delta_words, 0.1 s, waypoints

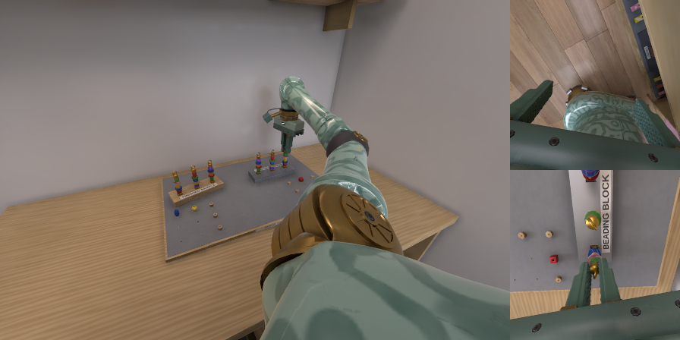R 119 326 678, 0 100 1, -56 -1 83, 12. L -302 706 -153, 0 100 0, 28 0 96, 110. Base. Head -74 32. Camera 1288, 0 53 85, 100 0 0

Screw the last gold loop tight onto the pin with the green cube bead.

R down 2 near 1 cw 27 close 12 L left 1 up 1 B500500500 E501500
